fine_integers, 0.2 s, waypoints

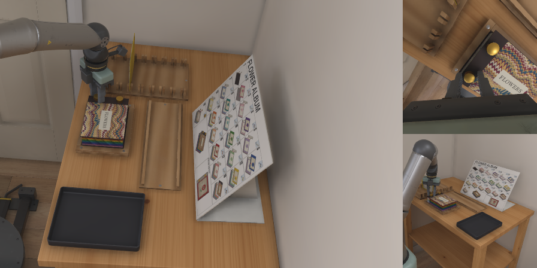R 455 265 64, 0 0 -100, 67 -75 0, 31. Camera 633 -842 1093, 10 69 -72, 99 -1 13
45542,26494,6434,-29316,-11199,-37,3058

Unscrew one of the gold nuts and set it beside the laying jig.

45468,26563,6436,-30766,-6209,-45,3558
